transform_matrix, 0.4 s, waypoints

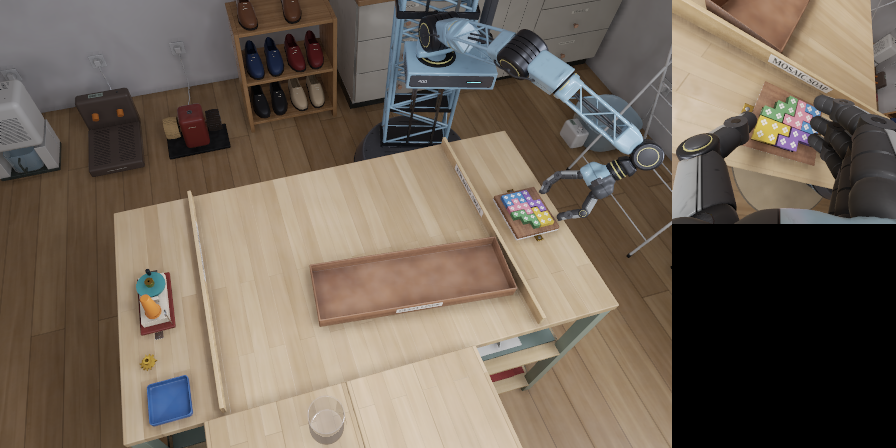R 820 300 963, 11 -72 -68, -80 -47 37, 73, tips 0 -49 176, 30 47 178, 0 47 178, -30 48 178. Base. Camera 1806 -381 2241, -57 -1 -82, -2 100 0
matrix: 0.590 -0.801 0.105 0.820 -0.508 -0.469 -0.723 0.300 0.628 0.373 -0.683 0.963; gripper: 0.073; thumb: 0.000 -0.049 0.176; index: 0.030 0.047 0.178; middle: 0.000 0.047 0.178; ring: -0.030 0.048 0.178
base: 0.000 0.000 0.000

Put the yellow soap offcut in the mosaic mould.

matrix: 0.589 -0.801 0.106 0.811 -0.506 -0.468 -0.724 0.353 0.630 0.373 -0.681 1.036; gripper: 0.074; thumb: 0.000 -0.050 0.176
base: 0.001 0.000 0.000
